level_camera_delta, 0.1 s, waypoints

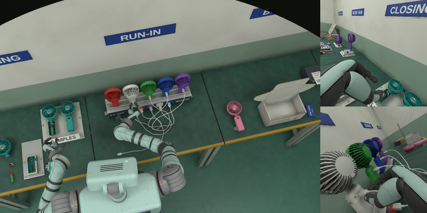R -124 1733 785, -19 21 96, 98 0 19, 1, tips 12 29 104, 13 51 105, 6 36 58. L -532 1619 524, 7 58 81, 100 -1 -7, 11, tips 13 -23 104, 13 -56 106, 5 -36 62. Base. Camera 1894, 2 91 41, 100 -2 0

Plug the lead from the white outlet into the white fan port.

R500499497500500500509t500493501i499505501m499501504 L500499498500500500501t500500500i500500499m500500500 B500501500
